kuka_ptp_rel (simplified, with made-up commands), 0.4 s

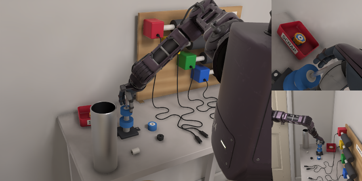R joints 42 96 -86 109 28 -49 110, 318 -523 124, 0 0 -100, 53 -85 0, 53, tips 13 6 105, 20 72 105, 5 72 106, -9 36 48, -19 35 44. Torso joints 852. Base. Camera 255 379 642, 3 -89 -45, -100 -4 2

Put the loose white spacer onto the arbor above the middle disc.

PTP_REL {A1 3.17, A2 6.47, A3 5.83, A4 5.84, A5 9.51, A6 -3.95, A7 -9.28}
GRIP(51.1)
SET_thumb({thumb_x 0.0, thumb_y 4.1, thumb_z 0.0})
SET_index({index_x 0.0, index_y -3.7, index_z 0.0})
SET_middle({middle_x 0.0, middle_y -4.0, middle_z -0.5})
SET_ring({ring_x 0.1, ring_y -1.6, ring_z 5.7})
SET_little({little_x 0.5, little_y -1.6, little_z 5.0})
SET_torso({t1 1.5})
